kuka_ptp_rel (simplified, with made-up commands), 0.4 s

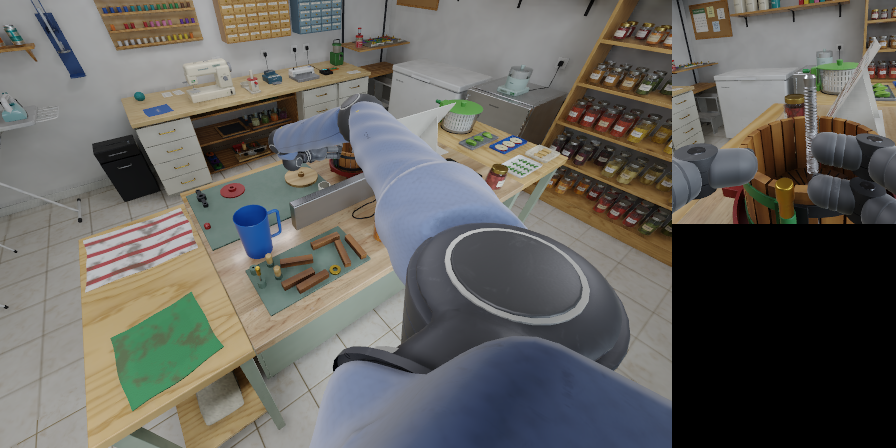R joints 83 50 -119 49 -71 -66 -71, 825 -1002 209, 2 -99 -11, -99 -1 -14, 33, tips 0 -29 159, 15 27 160, -15 27 160. Torso joints 901. Base. Head -53 43. Camera 109 -77 812, 44 -58 -69, -80 -60 0

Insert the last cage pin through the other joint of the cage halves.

PTP_REL {A1 2.19, A2 0.67, A3 7.16, A4 2.84, A5 -12.48, A6 3.58, A7 11.63}
GRIP(33.2)
